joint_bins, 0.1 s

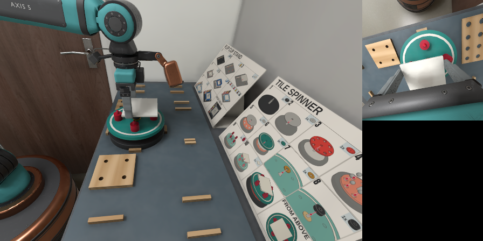R joints 28 3 92 0 85 -7, 618 -299 142, 0 -1 -100, 35 94 -1, 103. Base. Camera 526 -763 422, 41 69 -59, 88 -46 7

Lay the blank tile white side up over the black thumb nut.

127 127 130 128 127 129 225 128 128 128
